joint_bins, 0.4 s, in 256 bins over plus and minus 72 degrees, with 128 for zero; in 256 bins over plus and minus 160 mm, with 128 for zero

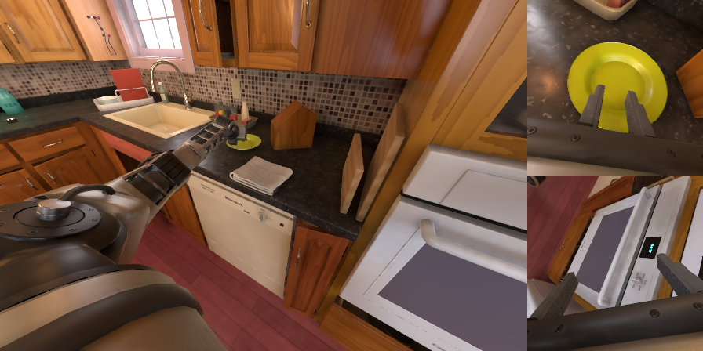R joints 154 87 -115 66 -55 114 -147, 342 -515 1230, 34 62 -71, 42 57 71, 110. L joints 54 49 -27 45 -145 44 19, 634 633 969, 68 42 -60, 53 -85 1, 30. Torso joints 432. Head 39 36. Camera 108 55 1320, 63 51 -59, 63 -78 0

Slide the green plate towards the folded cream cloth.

128 128 128 128 128 128 128 255 134 121 126 107 131 115 118 69 128 128 128
